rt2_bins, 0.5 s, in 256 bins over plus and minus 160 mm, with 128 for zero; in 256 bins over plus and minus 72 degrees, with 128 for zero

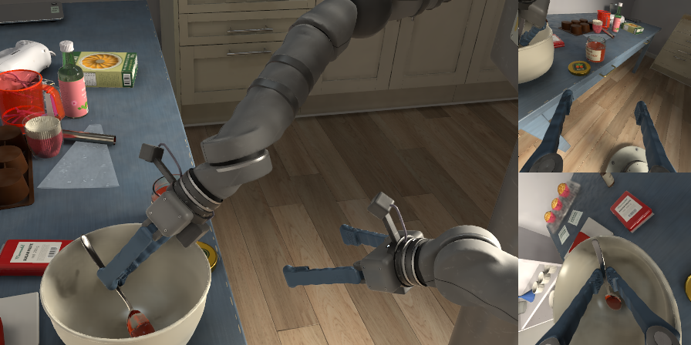R 715 215 94, 68 17 -72, -30 -82 -48, 7. L 411 142 74, 62 -61 -50, -70 -71 0, 124. Camera 550 833 694, -4 -83 -56, -100 2 5

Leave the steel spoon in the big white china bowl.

0 127 129 125 131 131 128 254 128 128 128 128 128 128 0
